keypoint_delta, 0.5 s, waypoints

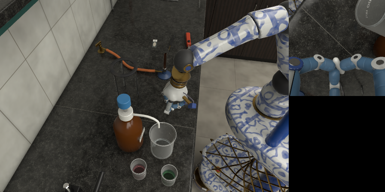R 84 720 529, -13 99 -1, -99 -13 -8, 7, tips 0 -12 131, 12 8 131, -9 0 129. Camera 828, -2 77 64, 100 3 0

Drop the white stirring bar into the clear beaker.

R489459402474498498489497495t500503498i491492494m508505497
